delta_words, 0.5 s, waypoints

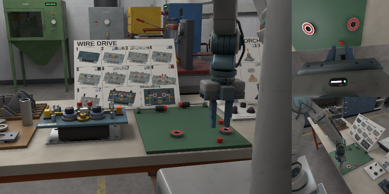R 205 289 770, 0 100 0, 99 0 14, 30. Base. Camera 358, 0 27 96, 100 1 0

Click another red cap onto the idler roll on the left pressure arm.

R right 2 down 42 near 1 tipaway 0 B500500500
